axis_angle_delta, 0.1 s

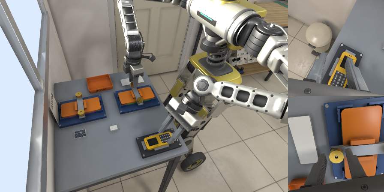R 393 -60 65, 0 0 -100, -5 100 0, 38. L 412 290 124, 56 10 -82, 19 -98 1, 38. Base. Camera 643 547 650, -32 -62 -72, -91 41 6

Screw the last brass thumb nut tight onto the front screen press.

right position: 0.0 0.0 -0.2; rotation: 0.00 0.00 1.00 29.0
left position: 0.0 0.0 0.0
